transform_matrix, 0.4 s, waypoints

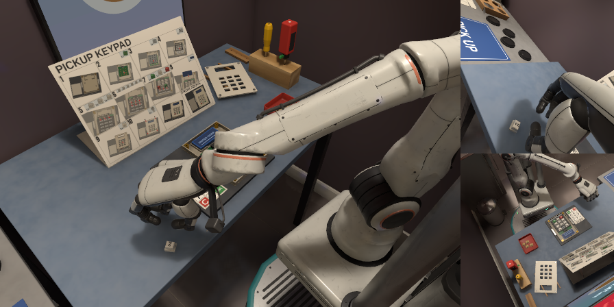R 321 413 923, 7 5 -100, 74 66 9, 10, tips 24 44 154, 25 89 157, 9 62 105, -14 57 94, -30 55 85. Base. Camera -52 531 1542, 54 -43 -73, -61 -79 1
matrix: -0.665 0.744 0.070 0.321 0.747 0.663 0.050 0.413 -0.009 0.085 -0.996 0.923; gripper: 0.010; thumb: 0.024 0.044 0.154; index: 0.025 0.089 0.157; middle: 0.009 0.062 0.105; ring: -0.014 0.057 0.094; little: -0.030 0.055 0.085
base: 0.000 0.000 0.000

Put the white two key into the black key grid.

matrix: -0.668 0.742 0.058 0.309 0.744 0.666 0.059 0.416 0.005 0.083 -0.997 0.914; gripper: 0.009; middle: 0.009 0.062 0.106
